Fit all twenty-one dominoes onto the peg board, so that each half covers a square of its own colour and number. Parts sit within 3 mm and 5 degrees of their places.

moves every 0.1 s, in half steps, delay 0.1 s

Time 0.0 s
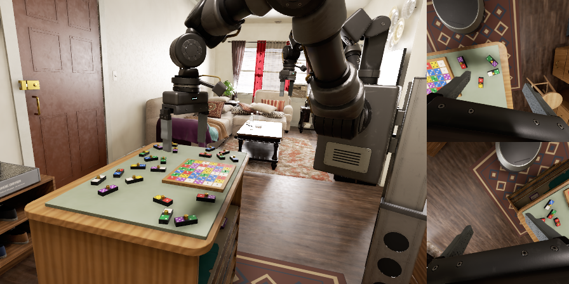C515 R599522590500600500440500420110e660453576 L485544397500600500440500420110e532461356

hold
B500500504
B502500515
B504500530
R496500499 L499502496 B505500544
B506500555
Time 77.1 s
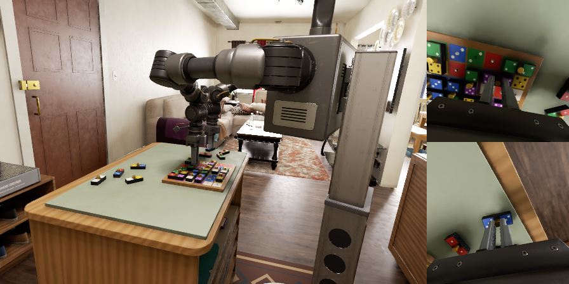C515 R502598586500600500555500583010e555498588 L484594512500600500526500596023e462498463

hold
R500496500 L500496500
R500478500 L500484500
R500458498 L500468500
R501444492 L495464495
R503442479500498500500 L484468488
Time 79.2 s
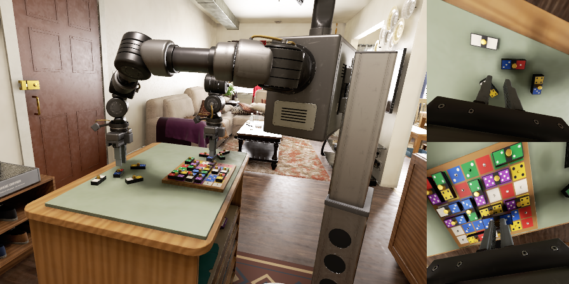C515 R503582498500600500531500595010e527487550 L413587474501600500513500599025e447491430

R503510406498492500500 L426512460498494502500
R502514437500494500500 L449514474
R502514463500496500500 L469512487e508532523
R502508486 L487508496500500500500e507522515
R501502496
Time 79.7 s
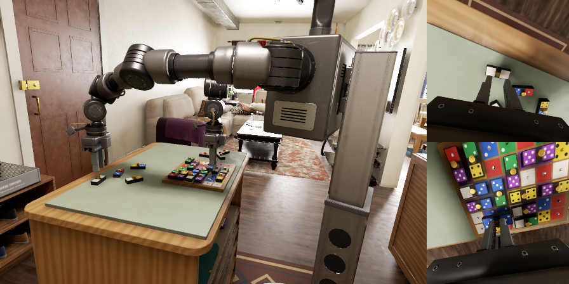C515 R503585479500600500525500597010e522490532 L398590466500600500510500600025e449498435

hold
hold
R502522500 L500518502
R504542499 L498534502
R504542499 L498536502
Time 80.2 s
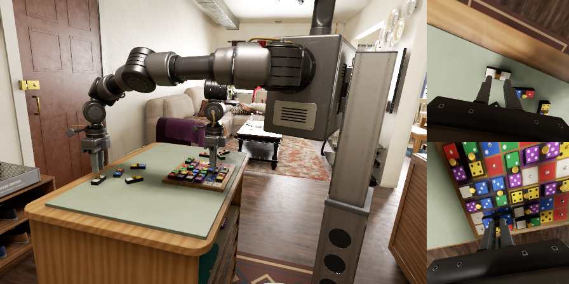C515 R504588479500600500525500597010e521492531 L398592466500600500509500600025e449500436

R500526502500502502500 L496524503
R500516500 L500514500
R502510500500500500516 L502508500500500500475
R502506500 L500504500
hold
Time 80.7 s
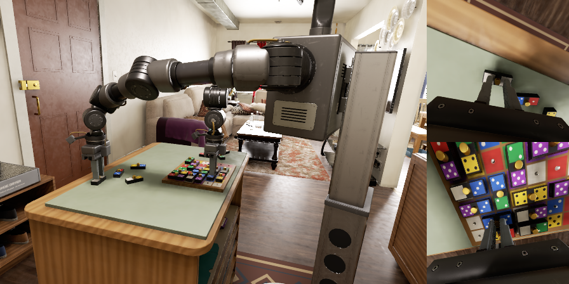C515 R504594479500600500526500597012e521497530 L398597466500600500509500600016e451505439

hold
R500496500 L500496500
R500482500 L500478500
R500470502 L502458500
R501466508500498500500 L508444499500496502500
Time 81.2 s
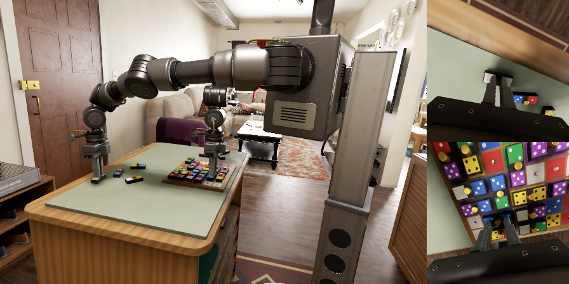C515 R504592479500600500526500597026e521496530 L398595466500600500509500600009e451504439

R505472519500496500500 L522442498500492500500
R508484545500490500500 L550452498500482498500
R511496575500484500500 L579464501500470498500
R513500603500478500500e526482585 L606480501500460500500
R516500619500474500500e535480598 L624490500500454500500e493484424
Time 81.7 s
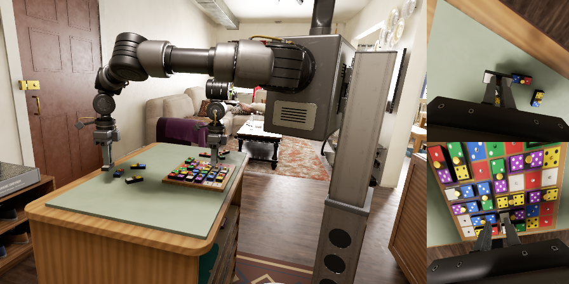C515 R505587491500600500517500599026e523491539 L410583466500600500493500600009e446492424

R518500623500474500500e543480602 L633498498500450498500e494486442
R518500623500474500500e549482599 L634500500500450498500e498490466
R517500625500472500500e555484596 L636504500500450498500e502490486
R516500623500472500500e559484587 L633502498500450498500e500494498
R516500623500474500500e562484581 L633502498499450496500e500504510
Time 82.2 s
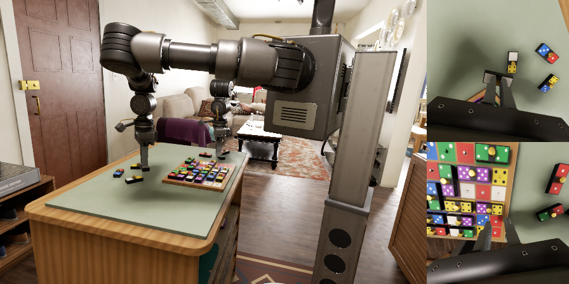C515 R510587523500600500492500600026e535486565 L444582466499600500450499587009e445489411

R516502621500474500500e563486573 L633502498499450496500e501498528
R514504607500476500500 L632502498500450498500e504488550
R513510587500480500500 L633502498500450498500e507492566
R508514561502488500500 L633504498500450498500
R504514538502492500500 L631506496499450496500
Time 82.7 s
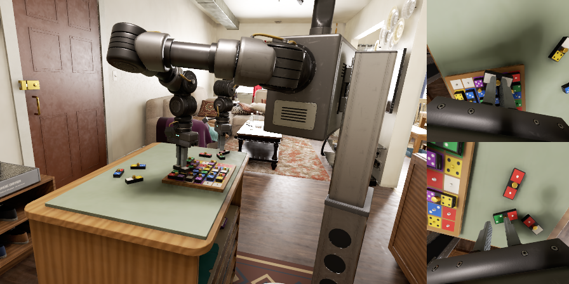C515 R514589551500600500472500596026e551483583 L478582465499600501417499556009e446487419

R501508516 L617508497500456498500e529496613
L595512496498464498500e532490606
L566514497498476498500e530502580
L540514499500484498500
R500500498 L518510499
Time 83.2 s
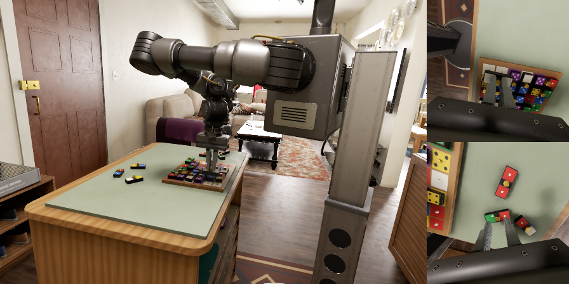C515 R514590554500600500469500595026e552484585 L503585465499600500404499528009e453488445

hold
hold
hold
hold
hold
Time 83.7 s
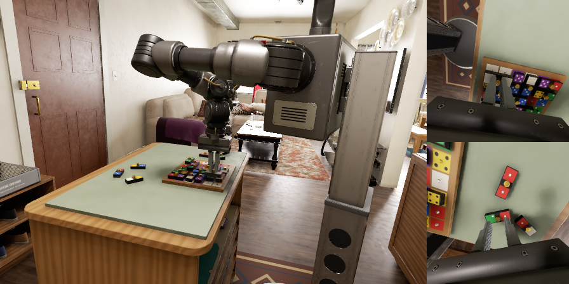C515 R514590554500600500469500595026e552484585 L504586465500600500403500525009e453489447

R504516501 L498520498
R507530503 L498538498498498500500
R505532503498502500500 L500538498
R502524500 L500524500500500500500
R502516500500500500500 L500516500
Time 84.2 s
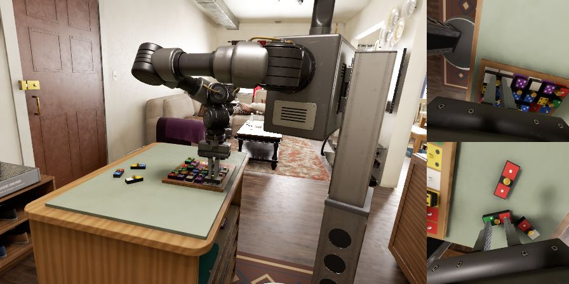C515 R515596555500600499470500595026e553488586 L504592465500600499403500525009e453495447

R500508498502500500474 L500512500500500500517
R500504498500500500500
hold
hold
R500500502
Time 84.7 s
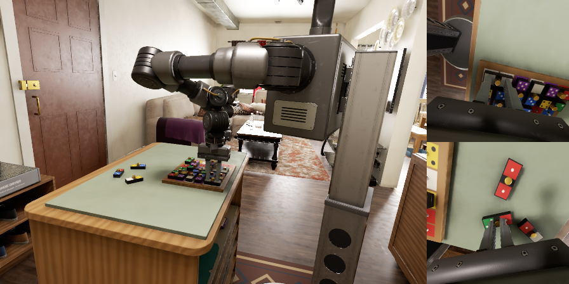C515 R515597554500600499470500595010e552490585 L504594465500600499403500525026e453498447

hold
R500496500 L500498500
R500478500 L500484500
R500458498 L500468500
R495446493500502500500 L494464501500506500500
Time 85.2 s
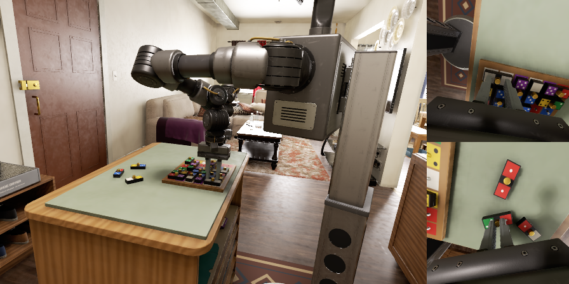C515 R515595555500600500470500595010e553489586 L504592465500600500403500525026e453497447

R489442484500504500500 L482472499500516500500
R469450463500512500500 L454486502500538500500
R449464440500518500500 L426496504500562500500
R433480424502524498500 L405500504500580500500e474486415
R427494417502528498500 L395500505500588500500e478482418
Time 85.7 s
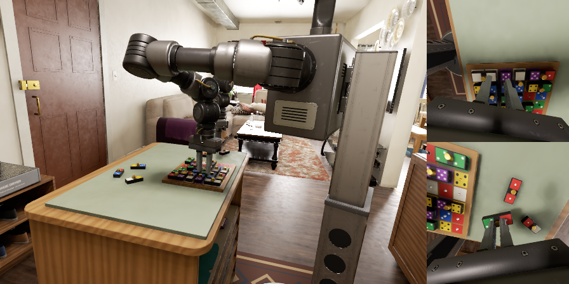C515 R508583546500600499480500598010e549481581 L493587466500600499417500556026e450491437

R427500413500528500500 L394500508500592500500e484486428
R426500411500528502500 L392498508500596500500e490490439
R426500411500530502500 L390498508500598500500e494486454
R422498408500530502500 L386498507502600502500e499482470
R424502411500528500500 L384500507502602502500
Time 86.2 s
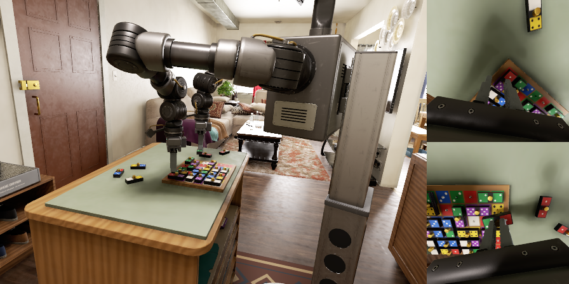C515 R488582522500600500507500600010e532485559 L464587468500600499487501599026e446487420

R434508422500526500500 L380500508500604502500
R449512440500520502500 L386502507500598500500
R467512461500512502500 L402506508500586500500
R483512481500506502500 L426512508500568502500e500512514
R493506493 L452514506500546502500e500516514
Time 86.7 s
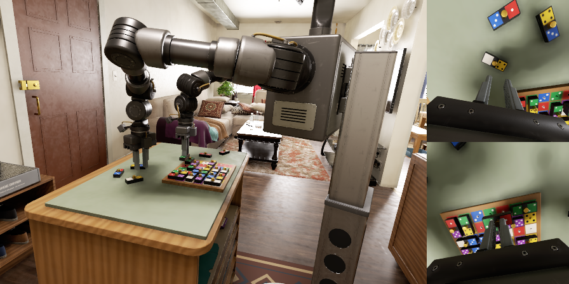C515 R473585506500600500524500597010e522491535 L435588469501600500566500576026e446484419

L474512502500526502500e499514506
L488506500500512502500e501504504
hold
hold
hold
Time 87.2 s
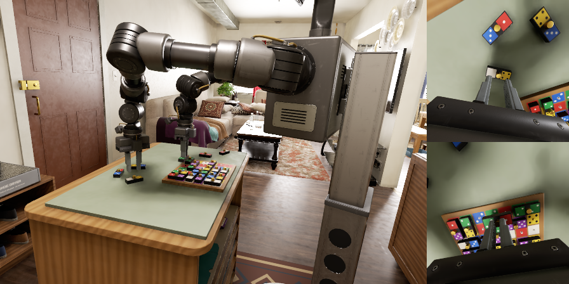C515 R473585505500600500525500597010e522492534 L430590470500600500578500563026e446487421

hold
R504522501500502500500 L501516504
R507542503 L501532508
R505542503498502500500 L501534506
R500524502 L498526502
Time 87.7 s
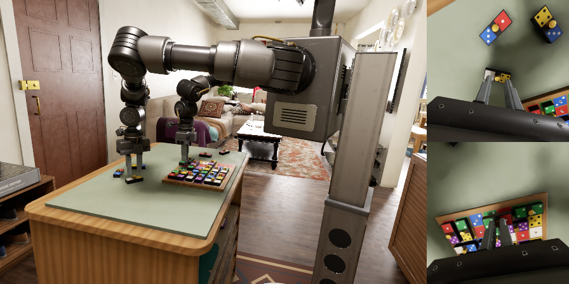C515 R474591506500600500526500597010e522495534 L430594471500600500577500563026e446489422

R500516500500500500500 L500516500
R500510498500500500516 L502508500500500500474
R502506500
L500500500
hold
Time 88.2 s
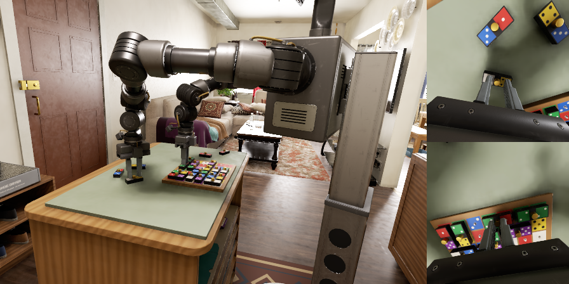C515 R474594506500600499526501597019e522498534 L430597471500600500577500563018e446492424

hold
hold
R500496500 L500496500
R500482500 L500480500
R500470502 L502458502
R505468507502496500500e499468506 L507444505500494500500
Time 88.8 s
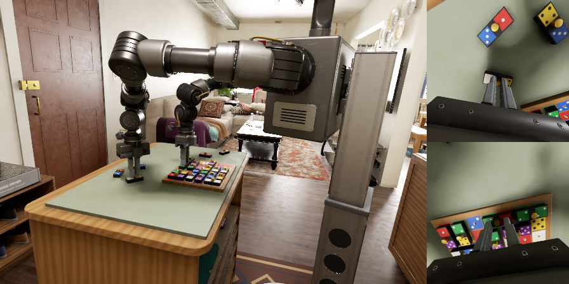C515 R474593506500600499526501597026e522497534 L429596471500600500577500563009e446491423

R512472514500492500500 L514442512500486500500
R526484534500484500500 L533452527500468500500
R538498559500474500500 L554468546500448500500
R550500579500464500500 L571482563500428498500
R562500591500456500500 L583494573500416498500
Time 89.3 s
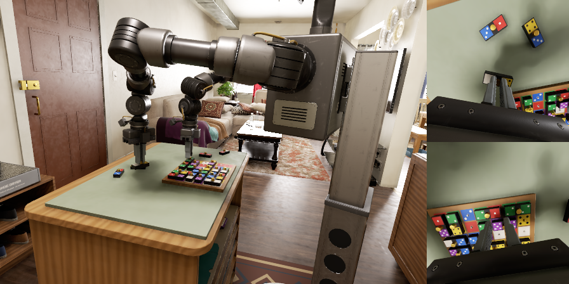C515 R478587513500600500515500599026e525491543 L436583476499600500561500579009e447484424

R564500595500454500500 L587498575500412500500
R566500594500454498500 L589498574500412500500
R564500595500456498500 L589500572500412498500e525514577
R564500595500456500500e558472578 L587502573500410498500e532500584
R564500595500456500500e559472571 L586498575500410500500e538496585
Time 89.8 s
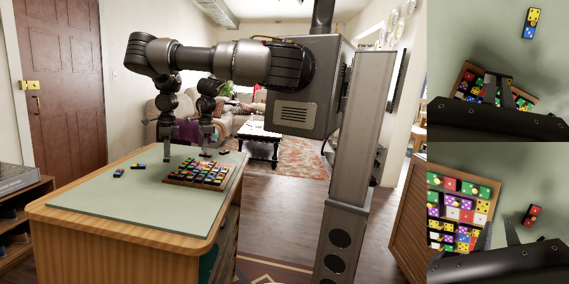C515 R495588537500600500474500597026e537484567 L459583495500600500487500599009e451489441

R564498595500454500500e562478571 L587498575500410500500e544496584
R566500594500454500500e573496575 L589500574500410500500e549500587
R564502591500456500500e577512574 L585500571500414500500e554500580
R556506580500460498500e571520561 L575504562500422500500e551510573
R546510567500466498500 L561510553500434500500e546508559
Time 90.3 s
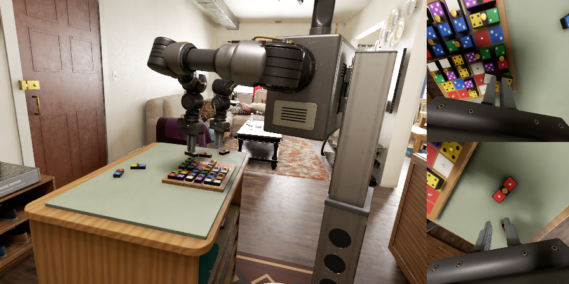C515 R512588562499600500438500578026e555481587 L482583515500600500420500560009e463488463

R530514546500478500500 L542514535502454500500e535506541
R516512526500486500500e523514518 L524514520502472500500e522502523
R508506509 L512508508e508502511
Le503502504
R500502500 L500502498500500500500
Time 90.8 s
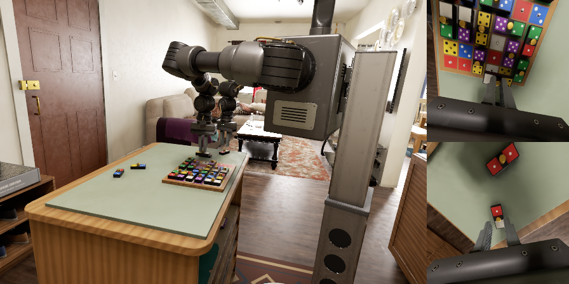C515 R520590573500600499424500565026e565485594 L492585524500600500403500526009e471490473

hold
hold
L500498500
hold
L500498500
L500498500
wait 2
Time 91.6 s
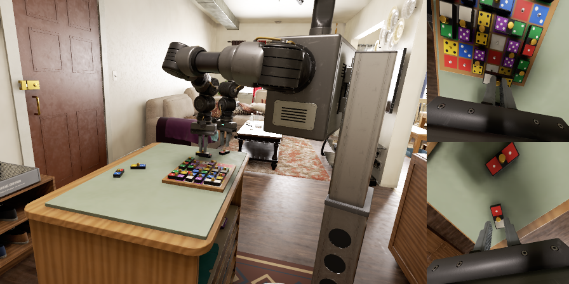C515 R520591573500600499424500565026e565485594 L492585524500600500403500526009e471490473

hold
R503516504 L500520498500498500500
R503530506 L497540496
R503532506 L498540498
R500524502 L498526500
R500514500 L500516498
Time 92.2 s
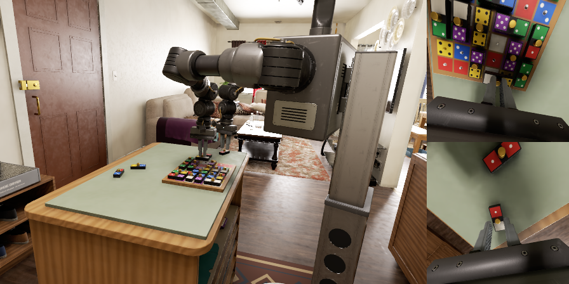C515 R520595574500600499424501565026e565488594 L492591524500600500403500525009e471494473

R500508498502500500474 L502512498500500500517
hold
hold
hold
hold
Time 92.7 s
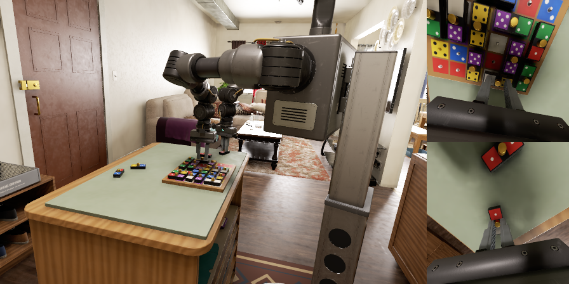C515 R520598574500600500424500565011e564490594 L492594523500600500403500525026e471497474

hold
R500496500 L500496500
R500478500 L500484500
R500458498 L500470498
R499444494500506500500 L493466495500502500500
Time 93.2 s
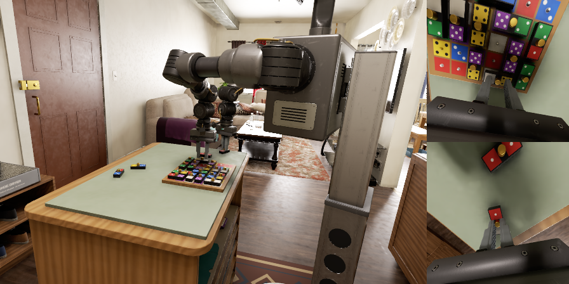C515 R520595574500600500424500565010e564489594 L492592524500600500403500525026e471496473

R495442485500518500500 L482470491500508500500
R484452466500540500500 L458484479500518500500
R477464445500564500500 L432494467500530500500e465476459
R467480424500588500500 L405502453500540500500e459478446
R463494413500602500500 L390502447500546500500e458478440
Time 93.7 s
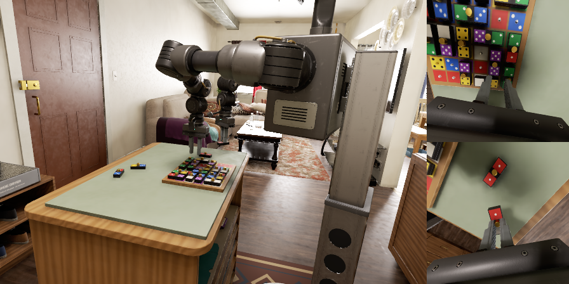C515 R517583565500600500452500588010e563482593 L481587518500600500409500541026e466490468

R462500409500608498500 L387500444500548500500e462480440
R462498409500610500500 L385498444500550500500
R462500409500610500500e440522447 L387500444500552500500
R462500409500608500500e441514441 L388498446500550500500e473494450
R462500409500608500500e440502433 L386498446500550500500e476510451
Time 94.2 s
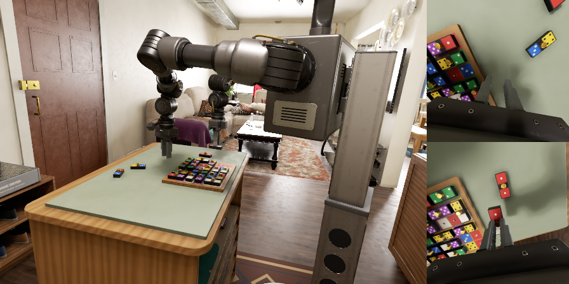C515 R506582542500600500546500589010e548488581 L451587504500600500436500577026e457485453

R464500409500608500500e444502430 L387500444500550500500e478522455
R462498409500612500500e447496424 L385500442500552502500e482524463
R463502411500610500500e451504425 L390502445500550502500e490522477
R469506422500596500500e460502430 L403506453500544502500e499526492
R475510437500578500500e468510440 L419510463500536500500e501534506
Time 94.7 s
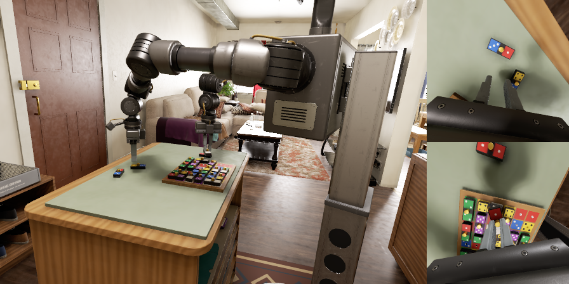C515 R496583518500600500599500511010e533488562 L421587489500600500475500597026e452489443

R481512459500554500500e481514461 L445512475500526500500e506534509
R489514473498534500500 L467514485500516502500e503524506
R496508488498516502500 L487508494500508502500e500514502
Le498506500
R502498502500500500500
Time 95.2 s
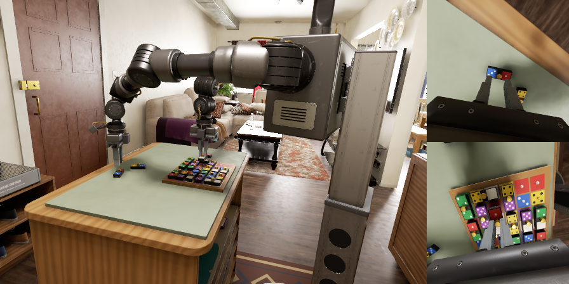C515 R493585509500600499597500475010e528491552 L410590484500600500492500600026e452496444

hold
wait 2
R500500500
hold
L502502502
hold
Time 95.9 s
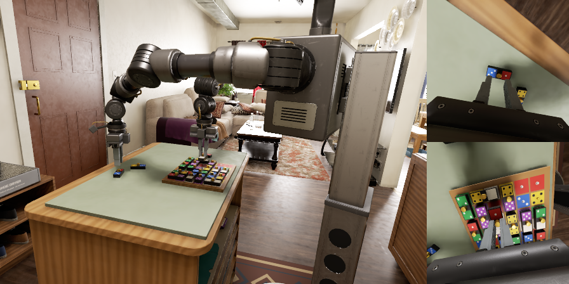C515 R493585509500600499597500475010e528491552 L410590484500600500492500600026e452496444

hold
hold
R500522500502502500500 L496514503
R498542500 L494530503
R498542500 L496534503
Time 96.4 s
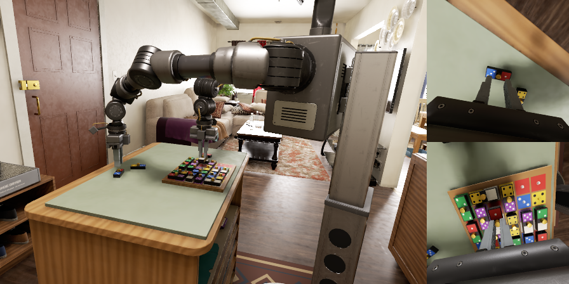C515 R493588509500600500597500474010e528492552 L410592485500600500492500600026e452498445

R498528500 L496526501
R500516500 L498516500
R502510500500500500516 L502508500500500500474
R502506500 L502502500
hold
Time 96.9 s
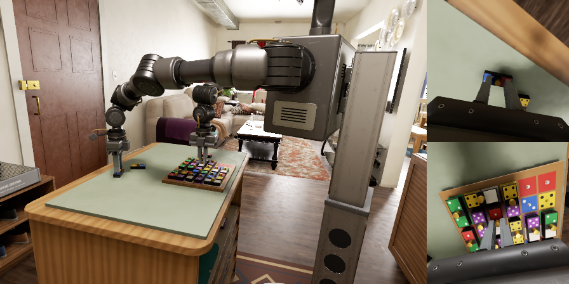C515 R493594509500600500597500474012e527498551 L409597485500600500492500600026e454503447

hold
hold
hold
R500496500 L500496500
R500482500 L500478500
R500468502 L502458500
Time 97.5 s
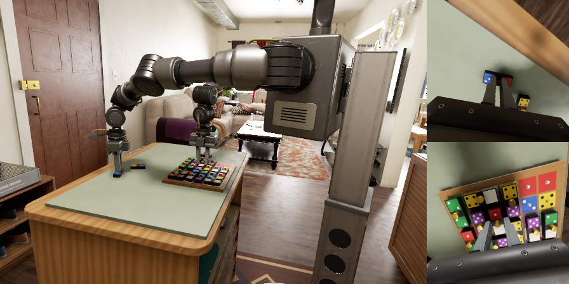C515 R493594509500600500597500474026e527498551 L410598485500600500492500600009e454503447

R501466508 L508444501500506500500
R503474518 L520442501500518500500
R503484544500502500500 L548452506500542500500
R504494572500504500500 L579466509498566500500
R504500597500504500500e533490563 L605482511498588500500
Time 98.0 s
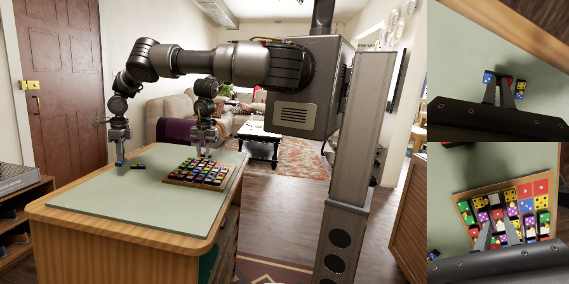C515 R493588514500600500596500474026e529493555 L414585485500600500507500600009e451491441

R504500611500504500500e539486566 L622492512500600498500e499450482
R506500619500504500500e544488568 L632498512500608498500e501468492
R505500617500504500500e545492561 L632500512500610498500e503484504
R505506603500504500500e537496551 L630502513500610498500
R502512585500504500500 L628502513500608498500
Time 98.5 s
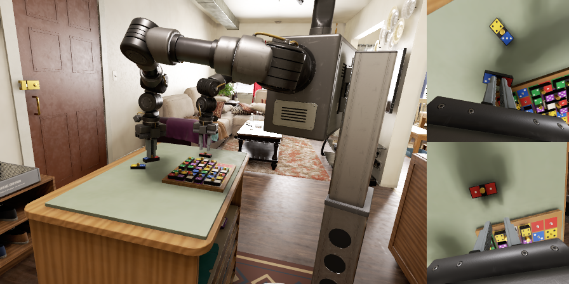C515 R494588542500600500595500470026e539491572 L445583488499600500583501556009e450481436

R502514560 L613506510500596498500
R502514536500502502500 L594512507500578498500
R501508516 L566514505500554498500
L539514504500532498500
L516508501500516500500
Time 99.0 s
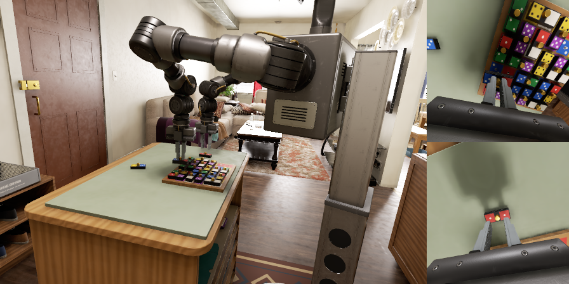C515 R495591557500600500595500468026e544492578 L472585491500600500598500481009e454478445

hold
L500500500500500500500
hold
R500502500 L500502500
R500514498 L500520502500498500500
R501528496 L498538502
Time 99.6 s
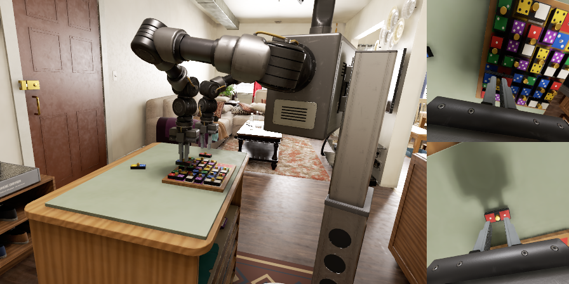C515 R495591557500600500595500468026e544492578 L474586491500600500597500475009e454479446

R502530498 L498538502
R500526500 L498526502e495530497
R500516500 L502516500e495528495
R502508498500500500474 L502512498500500500516e495524493
L500506500
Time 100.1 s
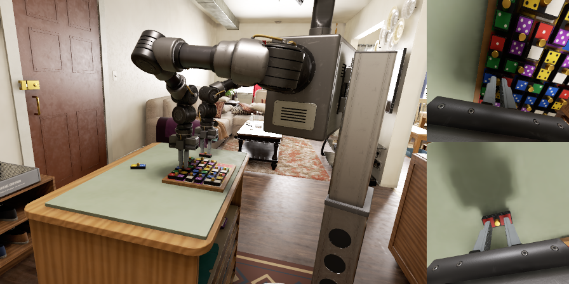C515 R495597556500600500595500468026e544497577 L474594491500600500597500475009e454487447

hold
hold
hold
hold
R500496500 L500496500
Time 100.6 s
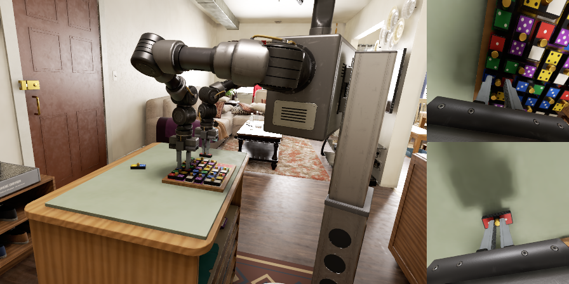C515 R495597556500600500595500468010e544497577 L474595491500600500597500475025e453489447

R500480500 L500482500
R500458500 L500470500
R505444493 L494466501500498500500
R512442484 L482472503500496500500
R522452462500498498500e502464500 L453482510500490500500
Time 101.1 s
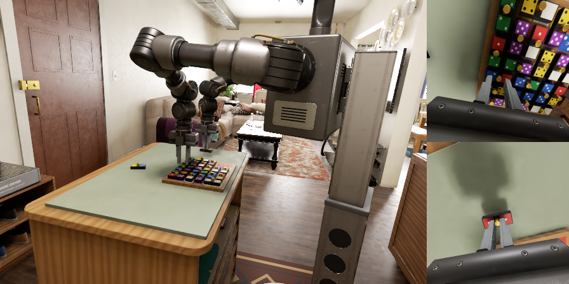C515 R496589555500600500595500468010e545492578 L473589492500600500597500476025e453485446

R535466441500496498500e499468496 L422494519500482500500
R545480419500496500500 L395500528500476500500
R554494408500496500500 L381502530500474500500
R559500403500494498500 L378500533500472500500
R559502405500494498500 L378500533500472502500
